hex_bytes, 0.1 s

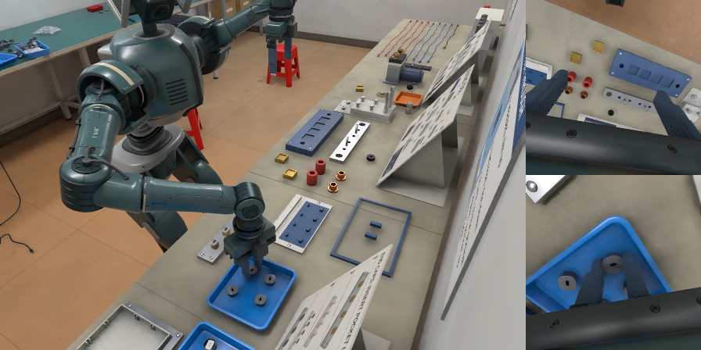R -49 704 571, -1 100 0, 78 1 63, 25. L 40 403 1092, 0 100 0, 39 0 92, 110. Base. Camera 725, -2 60 80, 100 3 0

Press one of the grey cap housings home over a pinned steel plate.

81480C7848008007F1E8B800800800800800800000800800800
